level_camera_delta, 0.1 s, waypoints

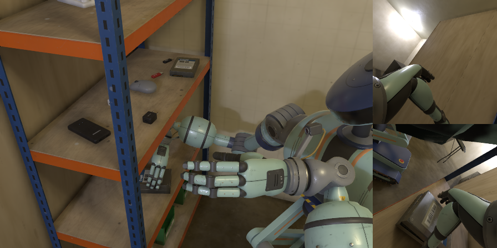R -128 983 1085, -32 95 4, -4 3 -100, 96, tips 15 -18 121, 23 125 114, 4 119 124, -14 120 116. L 31 401 474, -88 16 44, 47 41 78, 96, tips 15 12 123, 21 -106 124, 4 -106 125, -13 -107 122. Camera 1037, 0 56 83, 100 1 0

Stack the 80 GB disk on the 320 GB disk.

R516480499500500500500t500500500i500501500m499501500r500500500 L500500499500500500500
